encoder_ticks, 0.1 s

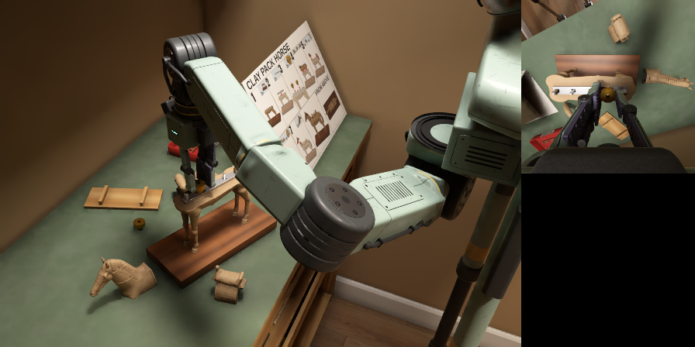R joints -76 107 70 107 67 103 -14, 638 142 192, -1 0 -100, 38 92 0, 23. Torso joints 607. Base. Camera 228 809 792, 31 -74 -60, -91 -41 2
1184,3269,2847,3264,2811,3224,1886,23,607,0,0,2048

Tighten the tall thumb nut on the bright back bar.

1188,3262,2842,3262,2814,3229,2225,13,607,0,0,2048
